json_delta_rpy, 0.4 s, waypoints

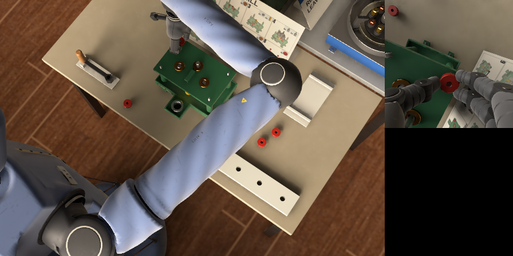R 732 32 980, -1 0 -100, 93 36 -1, 21, tips 0 -24 176, 15 20 177, -15 19 177. Base. Camera 196 -504 2509, 19 20 -96, 59 -81 -5

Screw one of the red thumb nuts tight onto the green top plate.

{"arm": {"position": {"x": 3.2, "y": -0.6, "z": 1.8}, "rotation": {"roll": 0.3, "pitch": -0.1, "yaw": 36.9}, "grip": 0.18, "thumb": {"thumb_x": 0.0, "thumb_y": -3.1, "thumb_z": 0.2}, "index": {"index_x": 0.0, "index_y": 4.4, "index_z": 0.2}, "middle": {"middle_x": 0.0, "middle_y": 3.3, "middle_z": 0.0}}}
